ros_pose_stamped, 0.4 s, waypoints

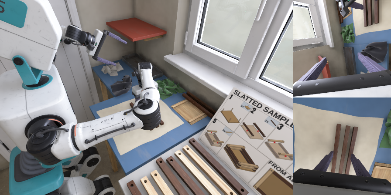R 494 -55 804, -1 0 -100, 100 0 -1, 72. L 478 201 1047, 82 0 -57, -57 0 -82, 128. Base. Camera 147 -648 1452, 40 66 -63, 85 -52 -1
right_pose: {position: {x: 0.4944, y: -0.0550, z: 0.8039}, orientation: {x: -0.705, y: -0.709, z: 0.005, w: 0.003}}
right_gripper: {position: 0.0721}
left_pose: {position: {x: 0.4777, y: 0.2014, z: 1.0468}, orientation: {x: -0.627, y: 0.627, z: -0.326, w: 0.327}}
left_gripper: {position: 0.1280}
base: {forward: 0.0000, left: 0.0000, turn_left: 0.000}

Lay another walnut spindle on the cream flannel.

right_pose: {position: {x: 0.4962, y: -0.0550, z: 0.8039}, orientation: {x: -0.706, y: -0.708, z: 0.000, w: -0.002}}
right_gripper: {position: 0.0979}
left_pose: {position: {x: 0.4778, y: 0.2010, z: 1.0468}, orientation: {x: -0.623, y: 0.633, z: -0.323, w: 0.325}}
base: {forward: 0.0001, left: 0.0000, turn_left: 0.000}
